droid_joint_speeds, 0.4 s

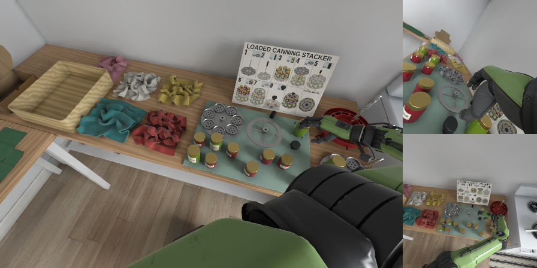R joints -37 70 51 62 58, 297 -586 146, 40 21 -89, 82 35 45, 60, tips 15 9 125, 24 84 126, 7 85 126, -10 40 66. Torso joints 821. Base. Head -25 57. Camera 113 -30 763, 49 -23 -84, -42 -91 0

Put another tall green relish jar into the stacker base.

[0.34, -0.28, 0.60, -1.08, -0.23, 0.37, 0.000, 0.000, 0.000, 0.000, 0.000, 0.000, 0.000, 0.000, 0.000, 0.000, 0.000, 0.000, 0.000, 0.000, 0.000, 0.000, 0.00, 0.00]
